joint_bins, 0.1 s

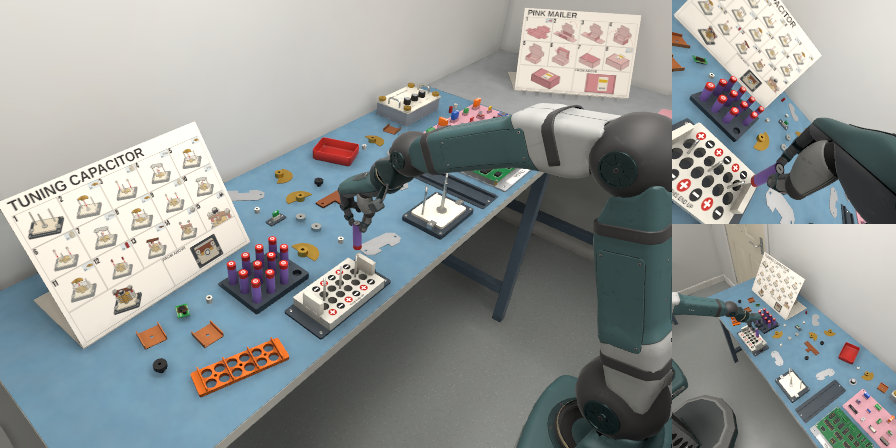R joints 20 11 109 22 -10, 572 -173 158, -2 -10 -99, 98 -20 0, 5, tips 15 32 125, 15 61 126, 6 44 68. Torso joints 564. Base. Camera 183 582 797, 40 -69 -60, -85 -52 3

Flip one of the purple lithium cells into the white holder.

128 128 128 128 128 0 128 128 128 128 128 128 128 128 127 128 128 128 128
